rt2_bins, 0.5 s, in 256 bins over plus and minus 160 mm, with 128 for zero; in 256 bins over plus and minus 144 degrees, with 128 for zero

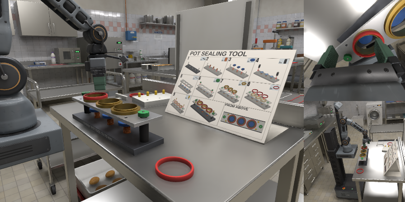R 363 -6 140, 2 -3 -100, -46 -89 1, 94. Base. Camera 24 -754 273, 60 76 -24, 78 -62 -1

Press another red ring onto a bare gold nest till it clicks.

0 202 181 119 125 123 132 0 128 128 128
